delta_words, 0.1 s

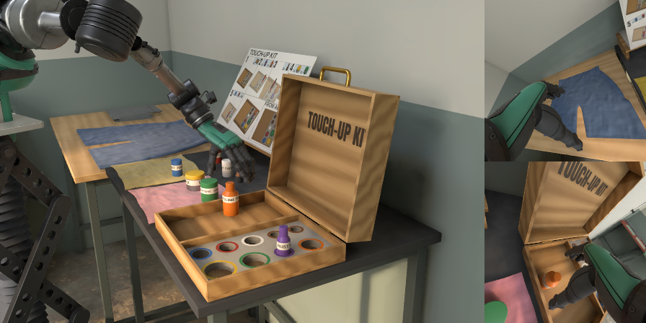R -44 392 1100, 1 100 0, 91 -1 -43, 96, tips 15 -9 124, 21 102 125, 4 104 125, -12 105 122, -28 104 103. L -538 126 1724, 0 100 0, -67 0 -74, 96, tips 15 12 123, 21 -106 124, 4 -106 125, -13 -107 122, -28 -104 102. Base. Camera 509, -1 31 95, 100 3 0

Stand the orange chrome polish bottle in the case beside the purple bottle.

R down 6 close 25t500514501i500488500m500488500r500489500l501492504 L right 0 B500500500
